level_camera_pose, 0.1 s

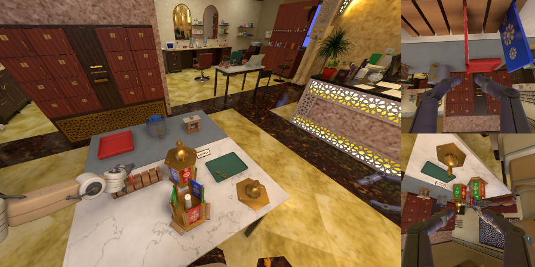R 503 388 201, -77 57 27, -33 0 -95, 50, tips 0 -34 146, 0 33 146. L -403 584 442, -35 60 72, -90 0 -43, 22, tips 0 20 146, 0 -19 147. Base. Camera 766, 0 63 78, 100 0 0
R626597300423557527467500405050t500500500i500500500 L399646361465560572410500457022t500500500i500500500 B500500500

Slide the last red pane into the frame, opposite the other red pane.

Ri500501499 L400650360466560572410500457012t500495500i500505500
